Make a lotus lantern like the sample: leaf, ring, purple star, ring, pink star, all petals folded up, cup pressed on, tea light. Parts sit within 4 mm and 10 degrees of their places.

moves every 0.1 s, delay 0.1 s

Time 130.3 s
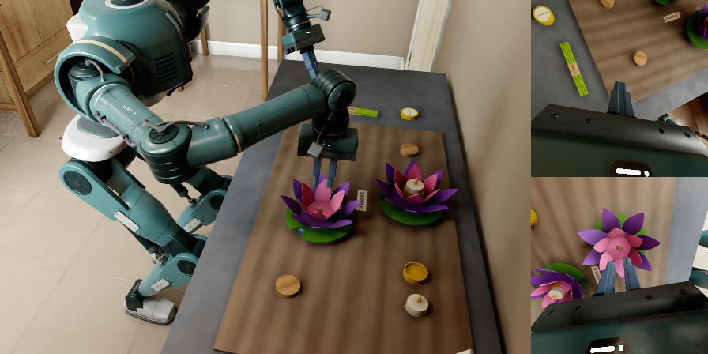C540 R530651425500600500401500514016e461611397 L532645531536586463433497426000e486585621

L501498527504490499500
L501499514
hold
L500500500500500500500
hold
hold
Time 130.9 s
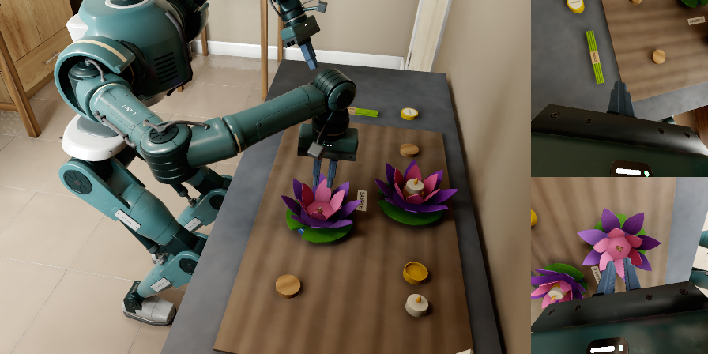C540 R530651424500600500401500514016e461610397 L532644539540587470440500420000e482586624

B499497506
B497493517
B496487530
B494483542
B493478553
B492474562
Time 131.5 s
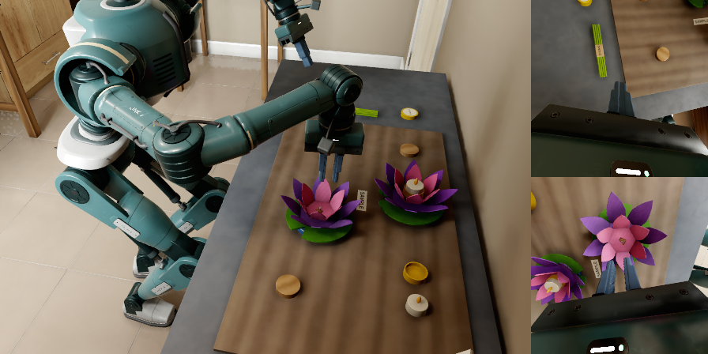C540 R535651431500600500400500504016e471610397 L527645545543587474448500415000e465586626

B491471568
B491468574
B490467578
B490466580
B490467580
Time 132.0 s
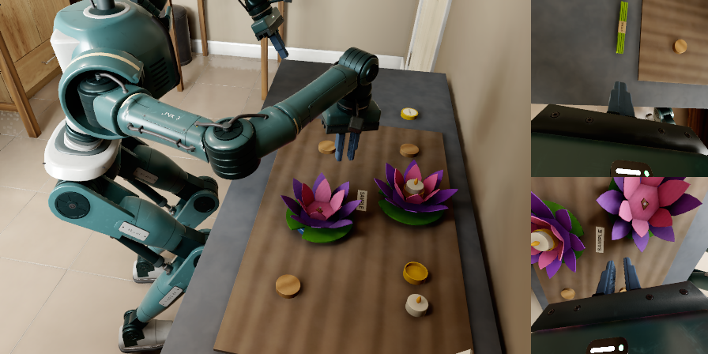C540 R546651451500600500402500478016e493610402 L508645559548587486472500404000e426586620

B491468577
B492470572
B492472566
B492476557
B493480547
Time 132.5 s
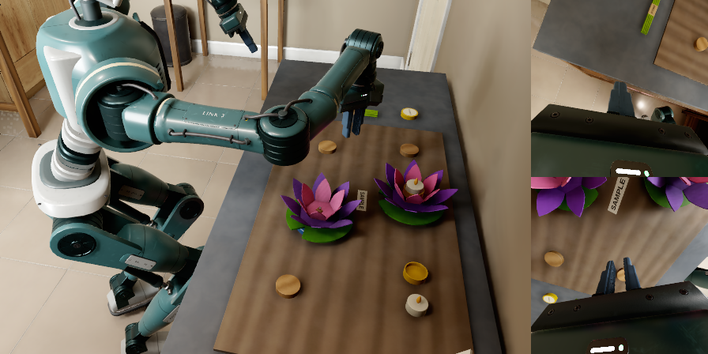C540 R551651474500600500412500453016e512610412 L486644567550587499498500400000e392586606

B495485535
B497491523
B499496511
hold
hold
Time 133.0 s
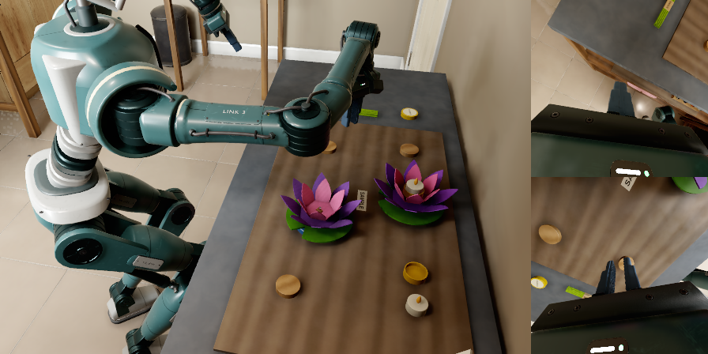C540 R551651482500600500416500445016e518610416 L477644569550587504507500400000e383586601

hold
hold
R501500492500499500491
R503501483
R506501468500498500500
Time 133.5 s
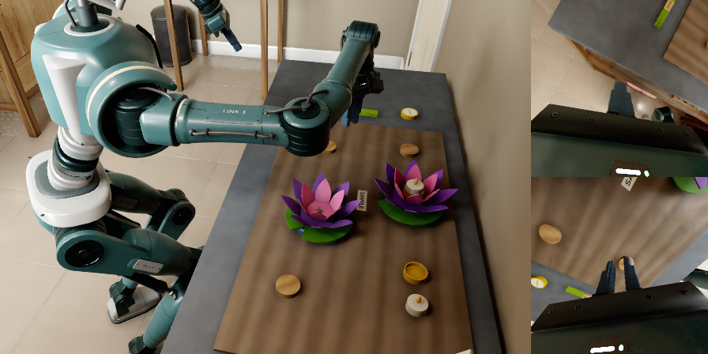C540 R551651480500600500417500445011e517611413 L478645569550587503507500400000e383586601

R509502457500497500500
R510502449500496500500
R511503447500496501500
R510503446500496501500
R510502447500496500500
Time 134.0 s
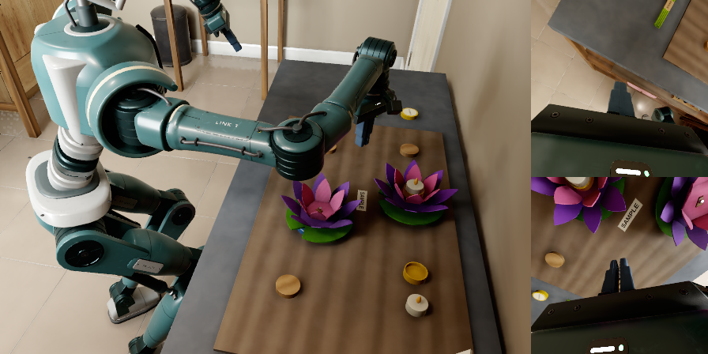C540 R557652456500600500420500440004e511612395 L478644569550587503507500400000e383586601

R511502447500495500500
R511502447500496500500
R511502447500496500500
R510502446500496500500
R510502447500496500500
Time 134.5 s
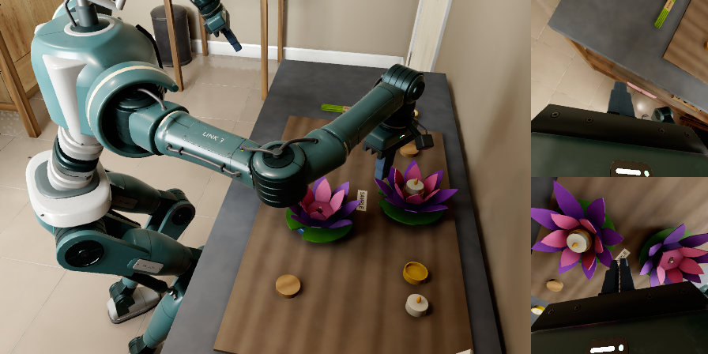C540 R564653428500600500425500434004e504612382 L478644569550587503507500400000e383586601

R511502447500496500500
R511502447500496500500
R511503447500496500500
R511506448500495500500
R510511451500495500500
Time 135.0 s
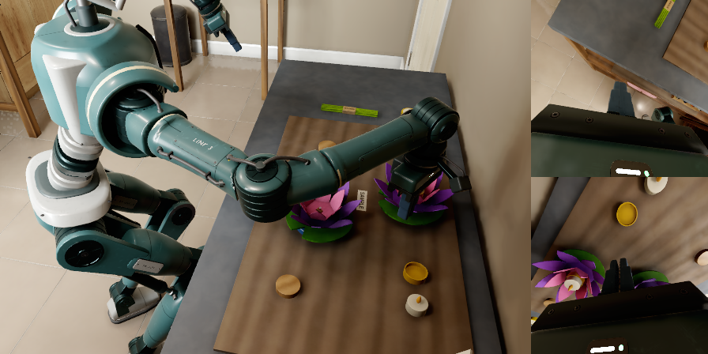C540 R570655400500600501430500428004e499613377 L478644569550587503507500400000e383586601

R507521463
R505528475
R503527488
R501521496
R500511501
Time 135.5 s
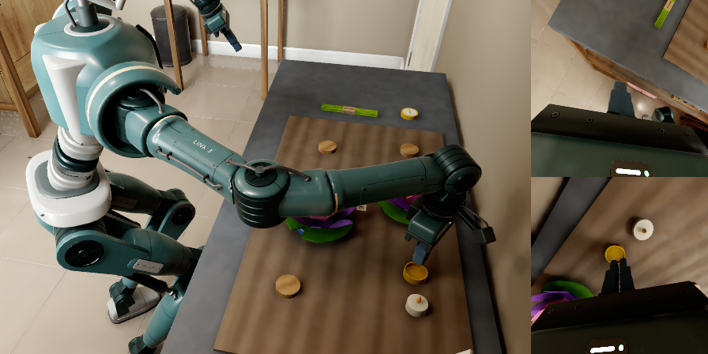C540 R573667385499600500433500426004e499615376 L478644569550587503507500400000e383586601

R499504501
hold
R500500500
hold
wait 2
R503504504
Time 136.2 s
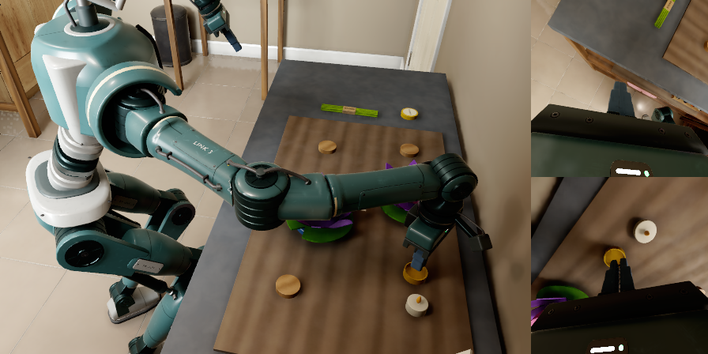C540 R573668385500600500433500426004e499615376 L478644569550587503507500400000e383586601

R505509507e505499505
R504515506
R502517503
R500516500
R500512500
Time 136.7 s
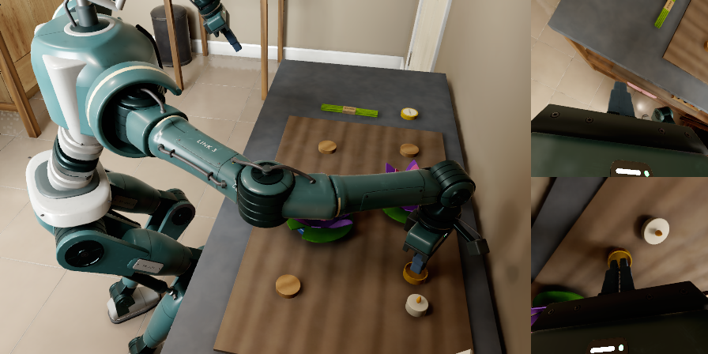C540 R575675388499600500433500426004e500617378 L478644569550587503507500400000e383586601

R500506500
R500502500500500500514
hold
hold
hold
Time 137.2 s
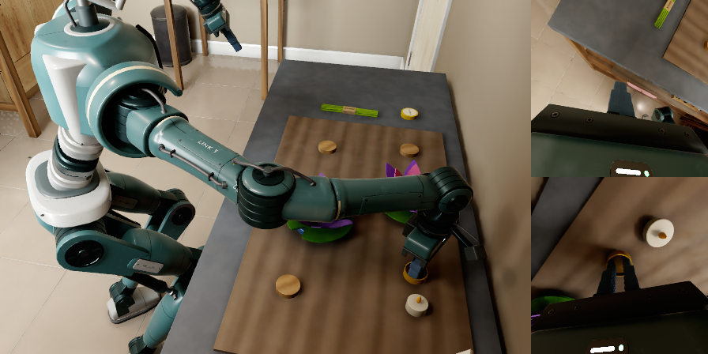C540 R575677388499600500433500426015e500617378 L478644569550587503507500400000e383586601

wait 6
R500499500
R500493500
R499485501
R495472505
R489464509500498500500
R480465516500488500500
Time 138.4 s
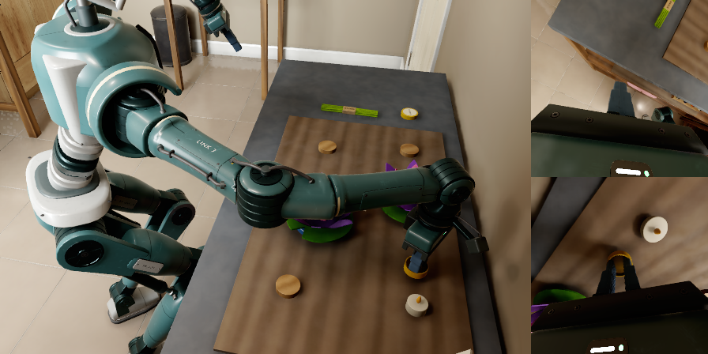C540 R573669389500600500433500426015e499614376 L478645569550587503507500400000e383586601

R473472522500478500500
R467479527500473500500
R463484530500472500500
R460487533501471501500
R459487534501471501500
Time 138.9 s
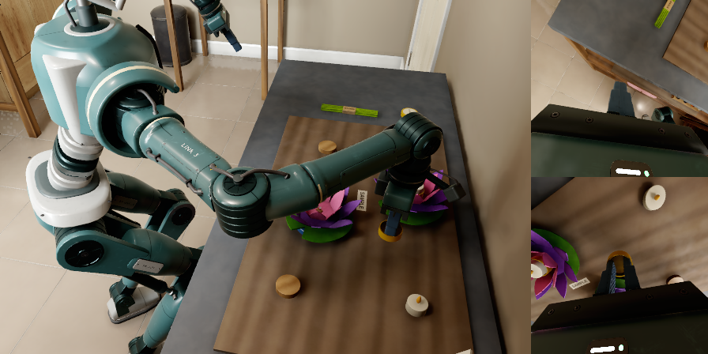C540 R557656401501600499468500405015e490612367 L478644569550587503507500400000e383586601

R460488533501472501500
R460489533501472501500
R463492531501470501500
R467497527500471501500
R474506521500481501500
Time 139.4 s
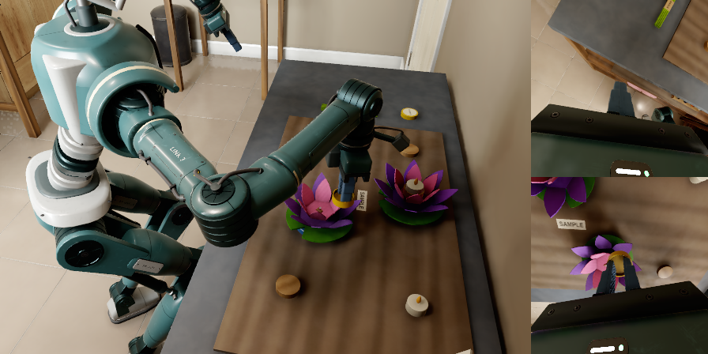C540 R537650417501600500519500402015e485612364 L478644569550587503507500400000e383586601

R481516516501492501500
R489523509501498501500
R496526503
R500523501
R500518500
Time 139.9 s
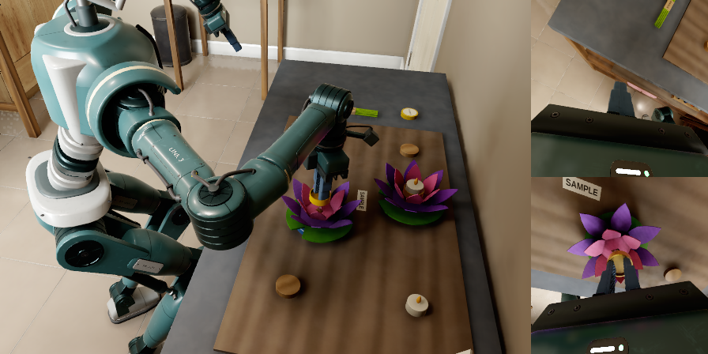C540 R530660423500600500531500405015e484612363 L478644569550587503507500400000e383586601

R500510500
hold
hold
R500500500
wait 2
R501500503
R502500507
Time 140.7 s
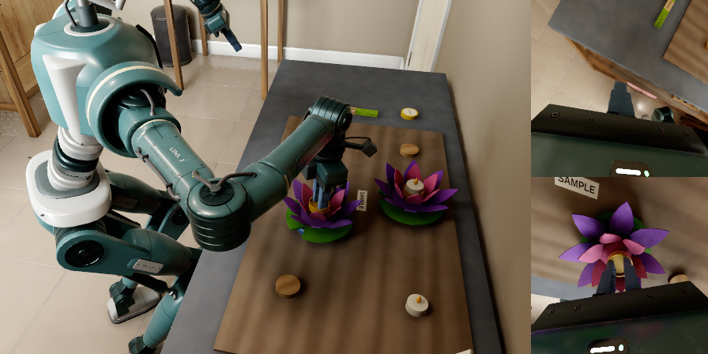C540 R530664423500600500531500405015e484612363 L478644569550587503507500400000e383586601

R502500506
hold
hold
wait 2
R500502500
R500504500
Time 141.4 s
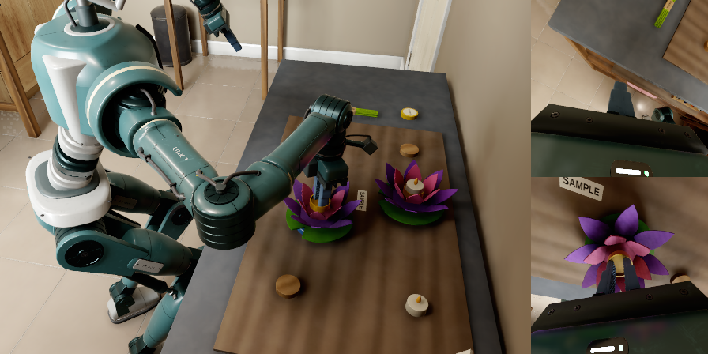C540 R530664425500600500531500405016e486613364 L478644569550587503507500400000e383586601

R500506500
R500506500
R500506500
R499507500
R499510500
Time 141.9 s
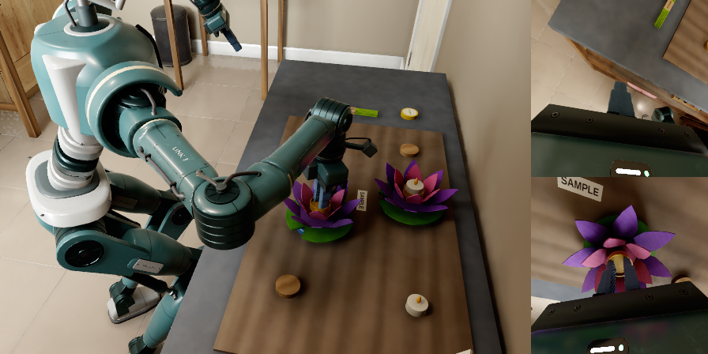C540 R530666425501600500531500405015e485613364 L477644569550587503507500400000e383586601

R499511500
R499513500
R499515500
R498514500
R498516499
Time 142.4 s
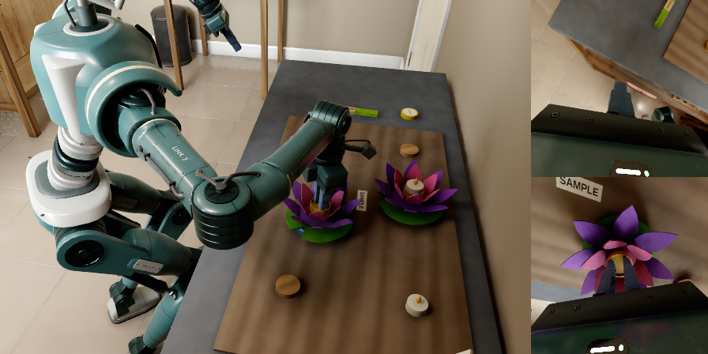C540 R531667425502600500531500405015e485613364 L477644569550586503507500400000e383586601

R498519499
R498521499
R501502499500500501500
R500502500
R500502500
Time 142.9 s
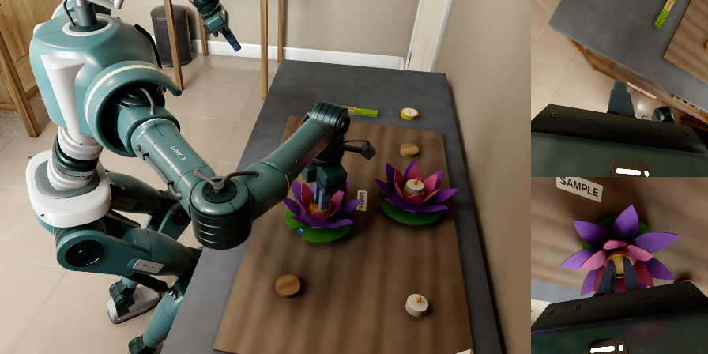C540 R531667425501600501531500405015e485613364 L478645569550587503507500400000e383586601

hold
R499502500500500501500
hold
hold
R498501500499500502500
R498501500499500502492
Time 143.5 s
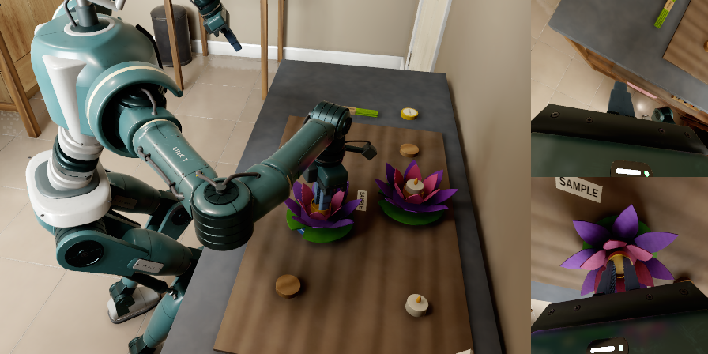C540 R531667425501600501531500405015e485613364 L478644569550587503507500400000e383586601

hold
R498501500
R499500500500500500503
hold
hold
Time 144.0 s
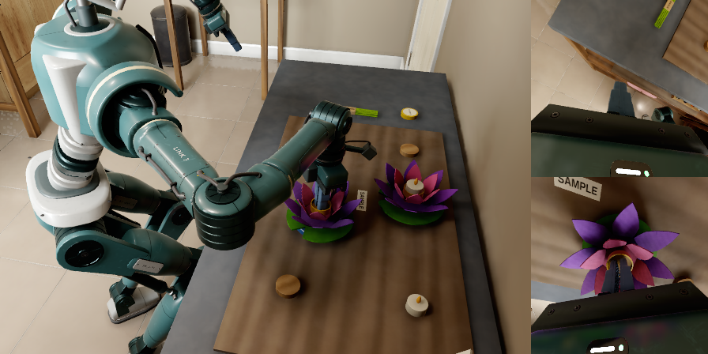C540 R530667425500600500531500405006e485613364 L478644569550587503507500400000e383586601

hold
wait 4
R500494500
R500486500
R500478500
R501473500
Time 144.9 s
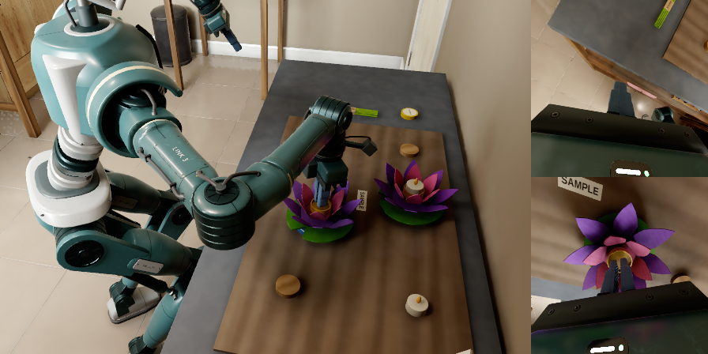C540 R530662425500600500531500405006e486613364 L478644569550587503507500400000e383586601

R504473495
R508475489500500500540
R515485477500510501540
R523494466500522501540
R529501458500527500500
